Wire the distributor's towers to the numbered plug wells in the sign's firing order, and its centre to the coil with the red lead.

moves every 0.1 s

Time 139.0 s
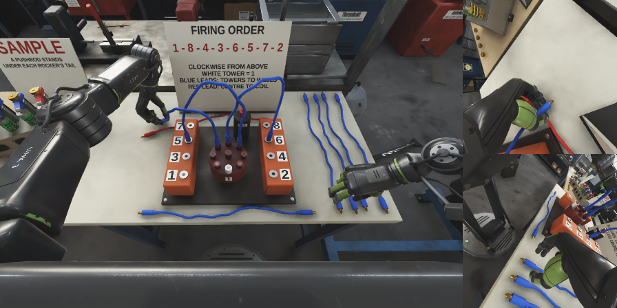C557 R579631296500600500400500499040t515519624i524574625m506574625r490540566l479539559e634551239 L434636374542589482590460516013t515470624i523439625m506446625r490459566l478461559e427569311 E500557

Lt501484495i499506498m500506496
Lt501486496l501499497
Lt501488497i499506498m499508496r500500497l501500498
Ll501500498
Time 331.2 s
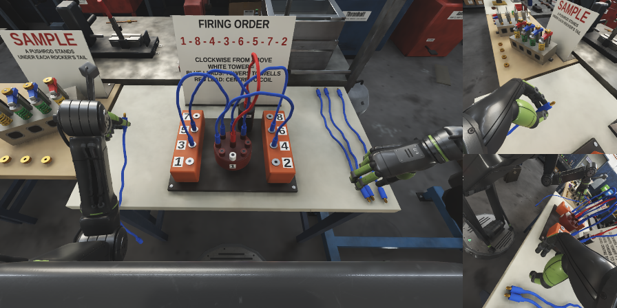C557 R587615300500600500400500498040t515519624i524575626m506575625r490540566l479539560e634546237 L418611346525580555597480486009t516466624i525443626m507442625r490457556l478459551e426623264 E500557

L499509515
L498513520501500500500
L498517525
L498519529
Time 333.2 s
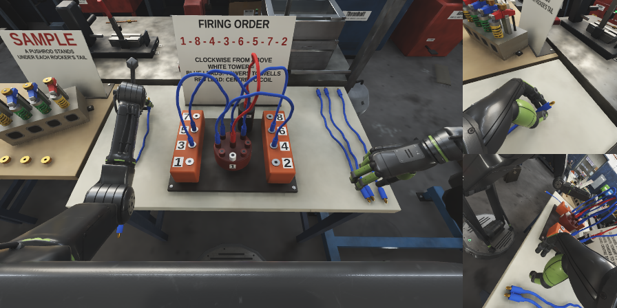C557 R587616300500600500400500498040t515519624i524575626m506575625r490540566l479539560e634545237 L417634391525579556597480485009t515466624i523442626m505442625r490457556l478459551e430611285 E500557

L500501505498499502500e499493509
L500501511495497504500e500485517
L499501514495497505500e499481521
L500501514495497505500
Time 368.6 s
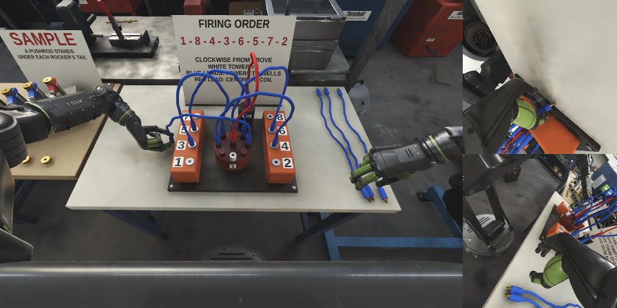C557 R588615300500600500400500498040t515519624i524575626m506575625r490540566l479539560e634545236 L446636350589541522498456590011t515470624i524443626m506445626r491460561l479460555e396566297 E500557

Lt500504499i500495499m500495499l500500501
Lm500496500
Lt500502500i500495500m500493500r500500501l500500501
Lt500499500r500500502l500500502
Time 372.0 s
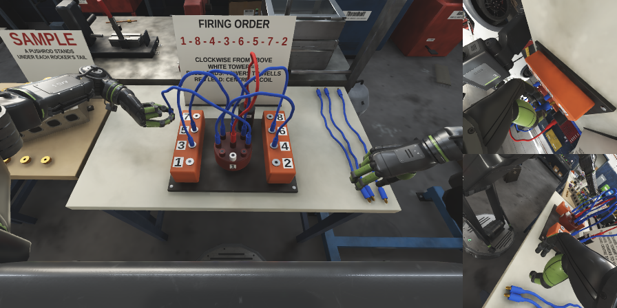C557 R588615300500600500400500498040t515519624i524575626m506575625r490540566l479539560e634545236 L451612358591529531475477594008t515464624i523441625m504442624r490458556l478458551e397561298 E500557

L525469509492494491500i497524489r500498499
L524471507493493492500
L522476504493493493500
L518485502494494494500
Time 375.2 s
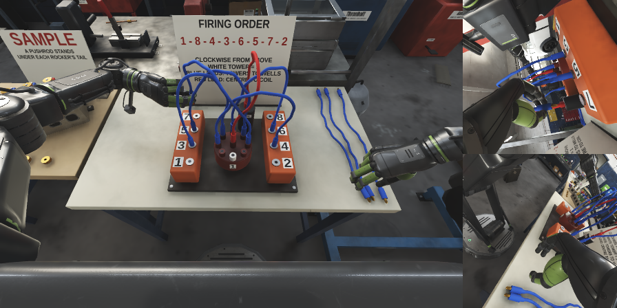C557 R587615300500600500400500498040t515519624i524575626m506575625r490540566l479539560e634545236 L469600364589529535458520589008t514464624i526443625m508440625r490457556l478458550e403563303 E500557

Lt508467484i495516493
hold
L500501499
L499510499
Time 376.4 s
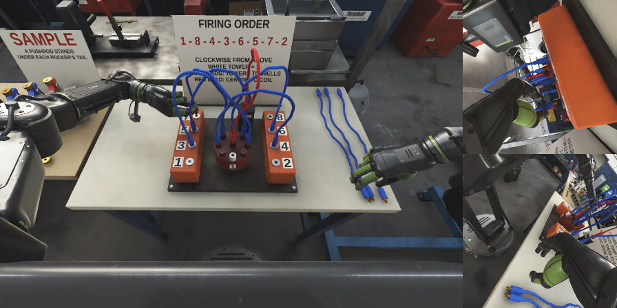C557 R587615300500600500400500498040t515519624i524575626m506575625r490540566l479539560e634545236 L469610364589530535458519589008t517465624i522442625m510442624r490457556l478458550e407568304 E500557

Lt503459478m495518491
Lt504459477i499521490
Lt506458476i502522490m498519490
Lt507455473i503526488m503519489
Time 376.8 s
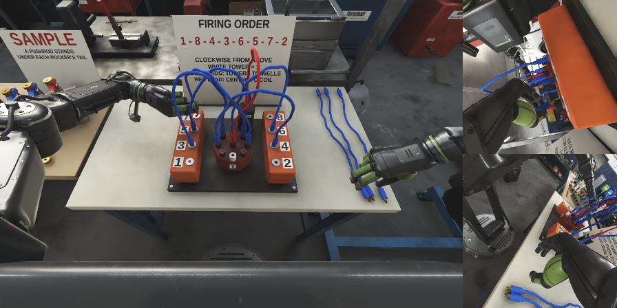C557 R587615300500600500400500498040t515519624i524575626m506575625r490540566l479539560e634545236 L469610364589530535458519589007t516464624i520441625m503443624r490457556l478458550e407568304 E500557

L499499499501499500500t506454472i501527487m503520489
L499499498507499503500
L499498498512500506500i495524488
L498498498511500506500t504459477i496521490m498518489
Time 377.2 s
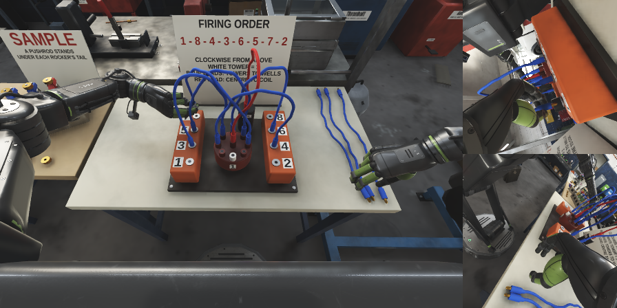C557 R587615300500600500400500498040t515519624i524575626m506575625r490540566l479539560e634545236 L469610364587530539457509590007t515465624i524443625m507442625r490457556l478458550e404565302 E500557

L499499498507500504500t505461480i496519492m498518490
L499499498504500502500m497518491
Li499519492m495517492
Lt506456476i493519491m494520489
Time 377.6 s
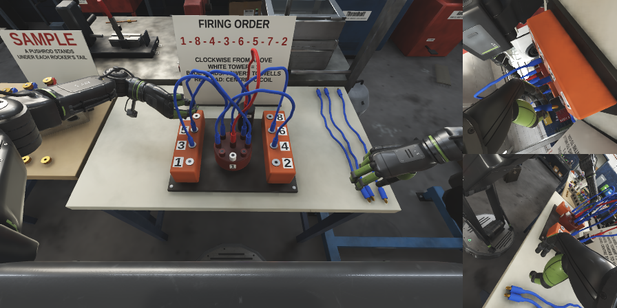C557 R587615300500600500400500498040t515519624i524575626m506575625r490540566l479539560e634545236 L469610364586531541457501590006t514464624i527444625m504442625r490457556l478458550e402563301 E500557

Lt507454474i492519491m496522488
Lt507464481i493518492m502516491
Lt507466483i492516493m499516492
Li493518492
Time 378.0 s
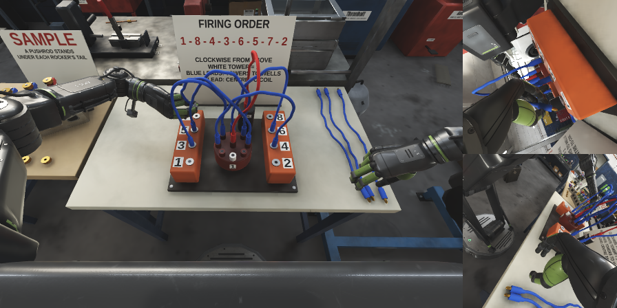C557 R587615300500600500400500498040t515519624i524575626m506575625r490540566l479539560e634545236 L469610364586531541457501590002t513460623i528443625m506443625r490457556l478458550e402563302 E500557

hold
hold
L500499500493500501500
L500498501486500502500
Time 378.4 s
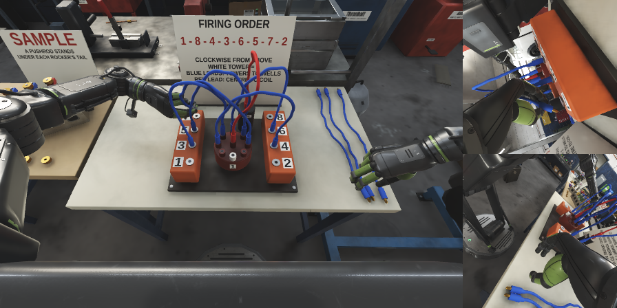C557 R588615300500600500400500498040t515519624i524575626m506575625r490540566l479539560e634545236 L469610364585535539457507590000t511457622i528444625m509446624r490457556l478458550e403564302 E500557

L501498502484500502500
L501498501484500501500
L500498501485500501500
L500498501486500501500
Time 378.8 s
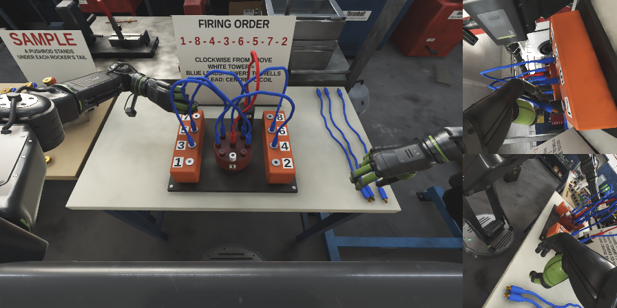C557 R587615300500600500400500498040t515519624i524575626m506575625r490540566l479539560e634545236 L469610365585545529456527586000t511457622i528444625m509446624r490457556l478458550e409565306 E500557

L500499500487500501500
L500499500488500501500
L500499501490500501500
L500499500491500501500
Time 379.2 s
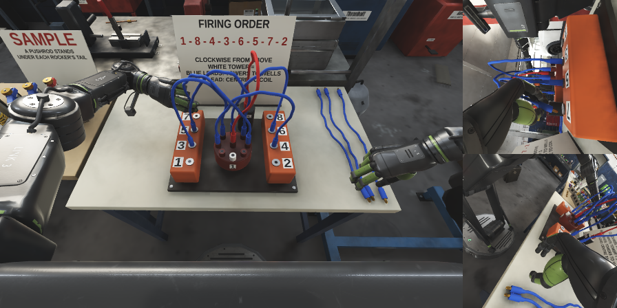C557 R587615300500600500400500498040t515519624i524575626m506575625r490540566l479539560e634545236 L470610366584550521456541580000t511457622i528444625m509446624r490457556l478458550e417568309 E500557

L500499499493500501500
L499498499495500501500
L499499499496500500500
hold
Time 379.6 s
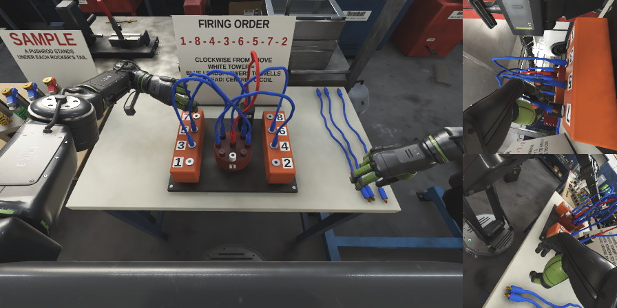C557 R587615300500600500400500498040t515519624i524575626m506575625r490540566l479539560e634545236 L470610366583553516456547576000t511457622i528444625m509446624r490457556l478458550e422570310 E500557

L500499498499500500500
hold
hold
hold
hold
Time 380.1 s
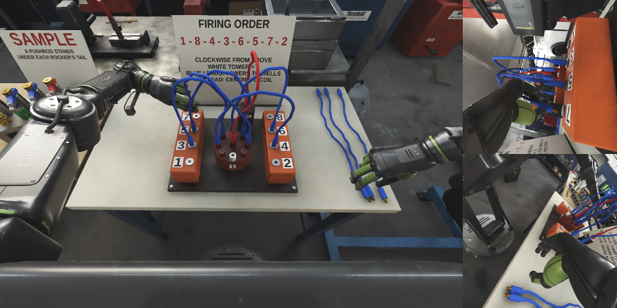C557 R587615300500600500400500498040t515519624i524575626m506575625r490540566l479539560e634545236 L470610366583553516455547576000t511457622i528444625m509446624r490457556l478458550e423570310 E500557

L499500499
L499502499
L500505498
L500506497
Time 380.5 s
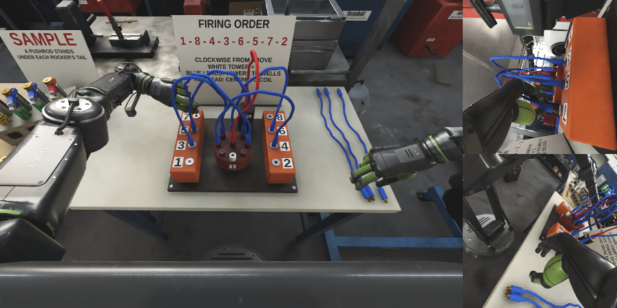C557 R587615300500600500400500498040t515519624i524575626m506575625r490540566l479539560e634545236 L470612366583553516455547576000t511457622i528444625m509446624r490457556l478458550e426572311 E500557

L499505497
L499503497
L499503497t509468483i492519492m496515492
Lt510465479i491521491m496518490e507504500
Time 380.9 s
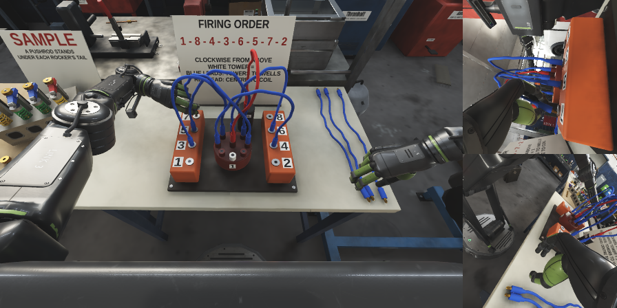C557 R587615300500600500400500498040t515519624i524575626m506575625r490540566l479539560e634545237 L470613366583553516456547576000t510456622i528445625m508446624r490457556l478458550e429573311 E500557

Lt512461475i491522489m496520488
Lt513460473i490521489m499520487
Li491522488
Li494524488m498520488
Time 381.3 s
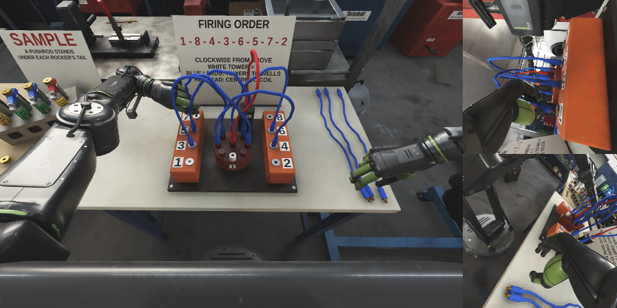C557 R587616300500600500400500498040t515519624i524575626m506575625r490540566l479539560e634546237 L470613366583553516456547576000t507455621i525445625m506446624r490457556l478458550e430574311 E500557

hold
L499500499500499500500e484494497
L499499498499497500500e467488494
L498498496498494500500i494524487
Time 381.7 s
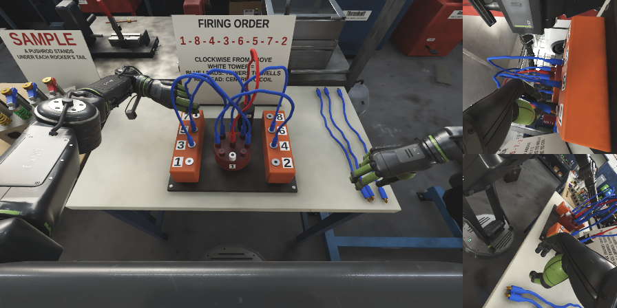C557 R587615300500600500400500498040t515519624i524575626m506575625r490540566l479539560e634545236 L470613365583553518453548574000t507455621i524445626m506446624r490457556l478458550e423571310 E500557

L499498496498491500500
L499498496497489499500
L499497497497488499500
L499497498497488499500t513463477i494522489m498519489
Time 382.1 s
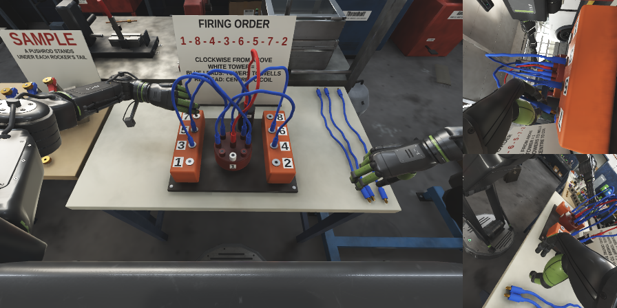C557 R587615300500600500400500498040t515519624i524575626m506575625r490540566l479539560e634545236 L470613365579554529442551564000t507455621i525446625m506446624r490457556l478458550e408567304 E500557

L499498498497490499500t512469483i495518492m498515492
L499499499498494499500t512471485i495517492m499514492
L499499499
Lt510477488i500513494m498512493
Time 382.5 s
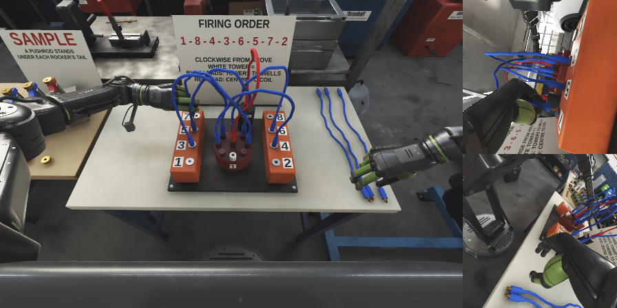C557 R588615300500600500400500498040t515519624i524575626m506575625r490540566l479539560e634545236 L470613365577554534438553558000t509453621i520448624m501448624r490457555l478458550e402566301 E500557

Lt509484494i501509497m504507496
Lt508485494
hold
hold
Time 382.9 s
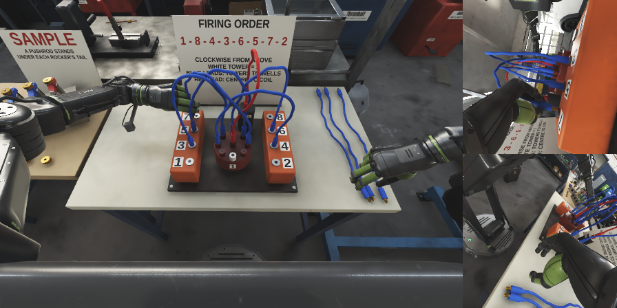C557 R587615300500600500400500498040t515519624i524575626m506575625r490540566l479539560e634545236 L470613365577554534438553558000t511453621i523447625m506445625r490457555l478458550e402566301 E500557

L500497499i498509496m500510495
L500496500
L501497501
L502498502
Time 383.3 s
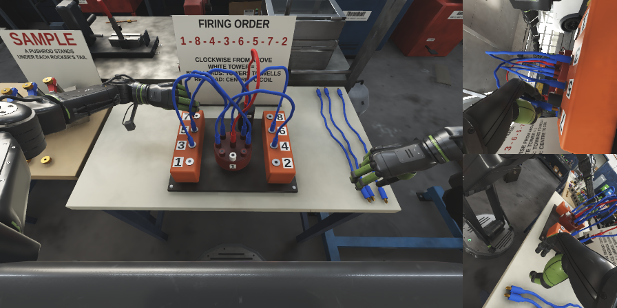C557 R587615300500600500400500498040t515519624i524575626m506575625r490540566l479539560e634545236 L470612366577554534438553558000t512453622i524448624m506445625r490457555l478458550e402566302 E500557

L503498503
L502499503
hold
L500499500
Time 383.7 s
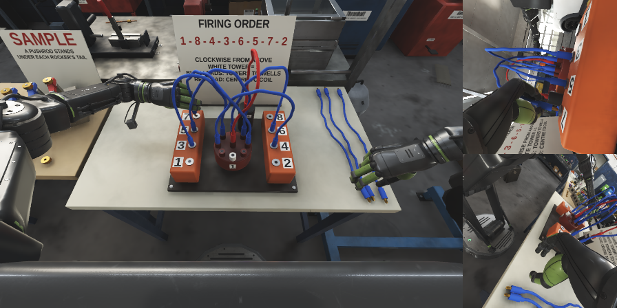C557 R587615300500600500400500498040t515519624i524575626m506575625r490540566l479539560e634545236 L471612367577554534438553558000t512453622i524448624m506445625r490457555l478458550e404566303 E500557

hold
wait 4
L501499499
L502500500
hold
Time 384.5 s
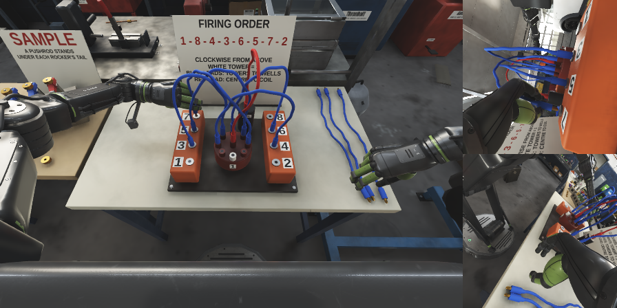C557 R587615300500600500400500498040t515519624i524575626m506575625r490540566l479539560e634545236 L472612367577554534438553558000t512453622i524448624m506445625r490457555l478458550e405566303 E500557

L500501499
L499502499
L499503499
L499502499
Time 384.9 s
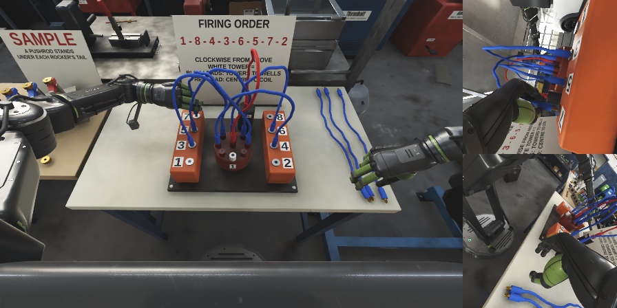C557 R587615300500600500400500498040t515519624i524575626m506575625r490540566l479539560e634545236 L472613368577554534438553558000t512453621i524448624m506445625r490457555l478458550e406567303 E500557

L498503499
L498504499
L499504499t506480490i497511495m499512493
L499504499t507476487i496514494m499515492
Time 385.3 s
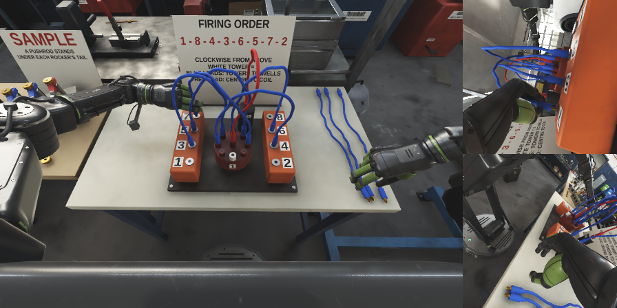C557 R587615300500600500400500498040t515519624i524575626m506575625r490540566l479539560e634545237 L472614368577553534438553558000t512453621i524447624m507445625r490457555l478458550e406568304 E500557

Lt508472484i496516493m498517490
Lt509469481i496518492m496519489
Lt509466477i496520490m495521487
Lt510464475i496522489m496522486
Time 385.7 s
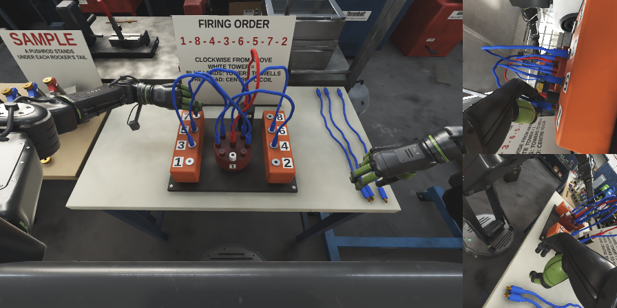C557 R587615300500600500400500498040t515519624i524575626m506575625r490540566l479539560e634545237 L472614368577554534438553558000t511451621i522447624m507445625r490457555l478458550e406568304 E500557

hold
hold
L498504499
L498506499
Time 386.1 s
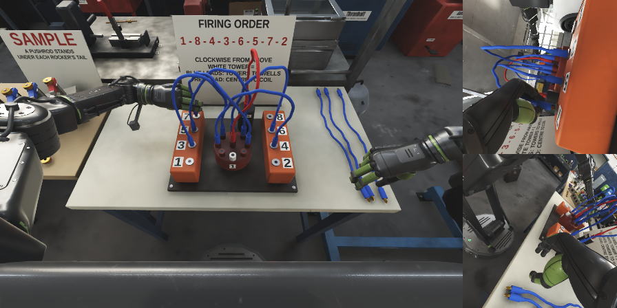C557 R587615300500600500400500498040t515519624i524575626m506575625r490540566l479539560e634545237 L472614368577553534438553558000t511451620i522447624m506445625r490457555l478458550e406568304 E500557

L498507498
L498508498
hold
hold
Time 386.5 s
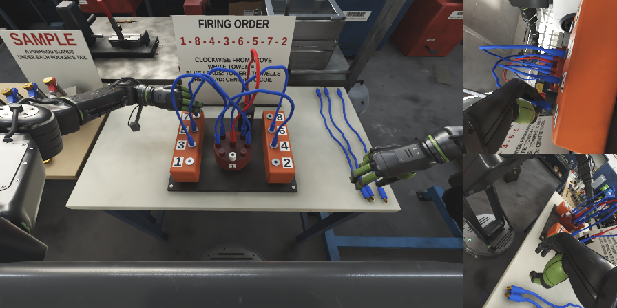C557 R587615300500600500400500498040t515519624i524575626m506575625r490540566l479539560e634546237 L472616368578553534438553558000t511450620i522447624m506445625r490457555l478458550e407569304 E500557

hold
hold
hold
L497508498
L497511498
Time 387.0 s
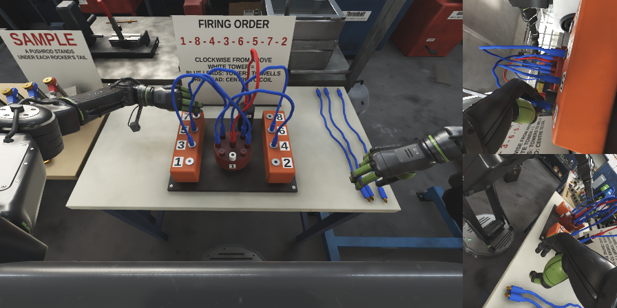C557 R587615300500600500400500498040t515519624i524575626m506575625r490540566l479539560e634546237 L472616368578553534438553558000t511450620i522447624m506445625r490457555l478458550e407569304 E500557

L497513498
L497515498
L497516498t511467477
L497517498i496522488
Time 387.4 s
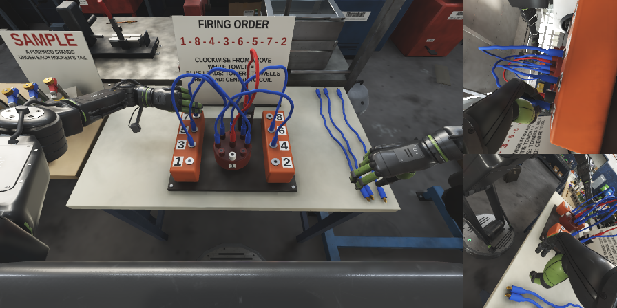C557 R587615301500600500400500498040t515519624i524575626m506575625r490540566l479539560e634546238 L471617369578553534439553558000t510449619i522447625m506444626r490457555l478458550e408571305 E500557

L497517499
L496514499
L496513497i495521489
L496513495
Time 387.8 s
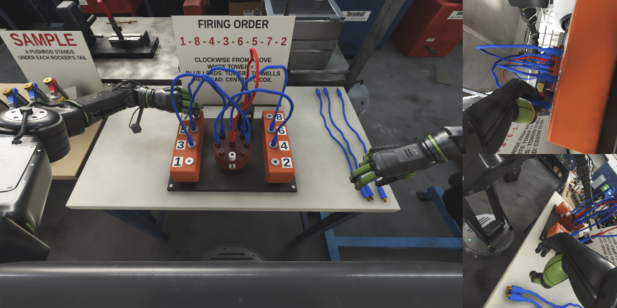C557 R587615301500600500400500498040t515519624i524575626m506575625r490540566l479539560e634546237 L471618369578553534438554558000t510448619i523448624m506444626r490457555l478458550e408571305 E500557

L496512496
L497512496
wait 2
L497509497
L498507497
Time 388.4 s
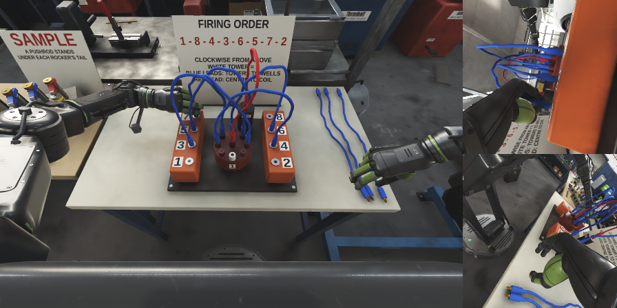C557 R587615300500600500400500498040t515519624i524575626m506575625r490540566l479539560e634546237 L471618369578553534438554558000t510448619i524448624m506444626r490457555l478458550e408571305 E500557

L498504497m498523485
L498502497
L498502497i494520490m498523485
L498502497
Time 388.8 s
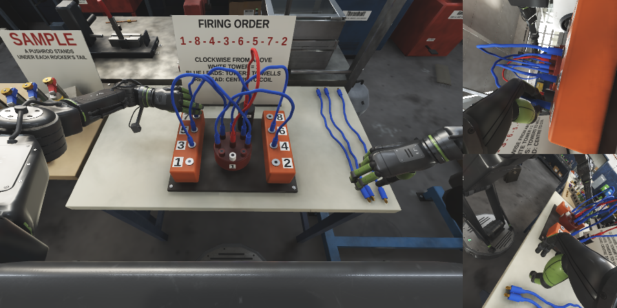C557 R587615300500600500400500498040t515519624i524575626m506575625r490540566l479539560e634545236 L472617368577554534438553558000t511449619i524448624m507444626r490457555l478458550e408570304 E500557

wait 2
L498503497t509473482i495517492m498520488r500501501l500500501
L498504497t506494497i498503498m499505495r500502504l500501503
Lt504522504i500486501m500488499r500502508l501502507
Lt504532505i502482501m500482500r500502506l501502505
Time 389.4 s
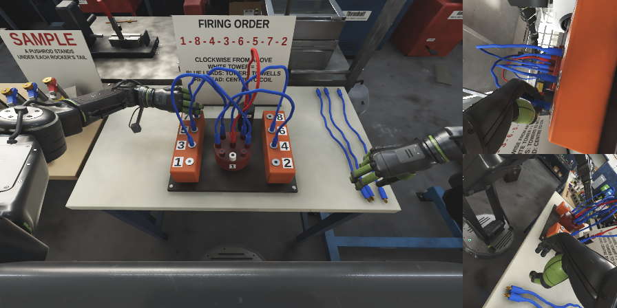C557 R587615300500600500400500498040t515519624i524575626m506575625r490540566l479539560e634545236 L472618368577554534438553558000t512451620i523445624m506442625r490459559l478459553e408570304 E500557

Li502478501
L499498499t501519502i500487501r500500502l500500502
L498498499t502513501i499495500r500500502
L498498499t502512501
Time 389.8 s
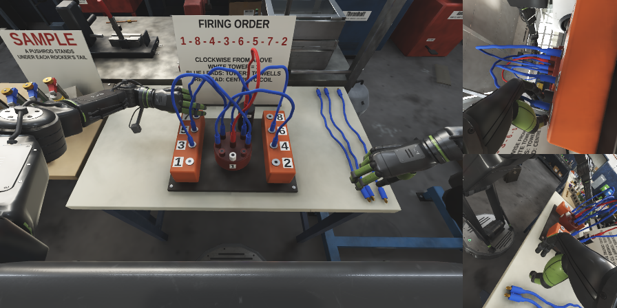C557 R587615300500600500400500498040t515519624i524575626m506575625r490540566l479539560e634545237 L472618368577554534438553558035t513476624i524425625m506426626r490459564l478460557e408570304 E500557

L499497500t503511501r500500503l500500502
L499496500t503510501
L499496499t503509501r499500503
L498496499
